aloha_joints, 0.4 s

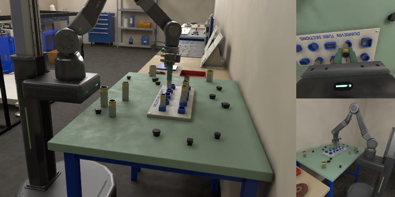R joints -15 43 90 0 47 16, 545 65 100, 0 0 -100, 2 100 0, 21. Torso joints 497. Base. Camera 664 -1194 431, -16 93 -33, 98 18 3
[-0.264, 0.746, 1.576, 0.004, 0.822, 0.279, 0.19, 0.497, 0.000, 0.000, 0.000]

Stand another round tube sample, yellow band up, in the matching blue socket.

[-0.285, 0.758, 1.559, 0.009, 0.823, 0.296, 0.00, 0.497, 0.000, 0.000, 0.000]
